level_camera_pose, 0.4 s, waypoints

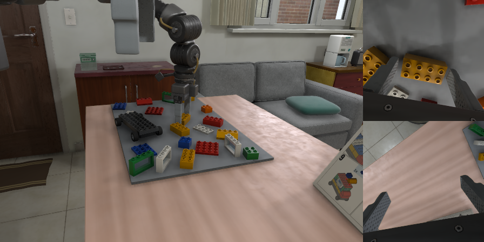R -47 22 302, 0 100 0, 2 0 100, 110. L 13 322 831, -1 100 0, 35 1 94, 76. Base. Camera 1184, 1 38 92, 100 -2 0
R488506326500600500502500600110 L503581458499600500535501594076 B500500500

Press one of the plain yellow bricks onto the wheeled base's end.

L503582457500600500535500594051
